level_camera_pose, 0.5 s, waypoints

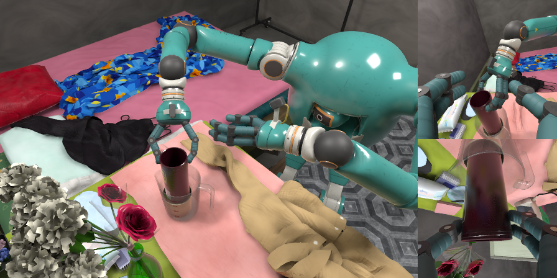R -93 608 532, 3 66 -75, 100 1 5, 60, tips 0 -41 145, 12 35 146, -12 38 147. L 31 473 515, -87 14 47, 49 34 80, 60, tips 0 39 145, 12 -38 146, -12 -38 147. Camera 835, -1 71 70, 100 1 0
R477652383503566425600501505060t500500500i500500500m500500500 L508618379413514547549534580060t500500500i500500500m500500500

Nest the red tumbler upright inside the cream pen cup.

R477661383503566425600501505045t500526494i500484497m500478496 L508618379413514547549534580061
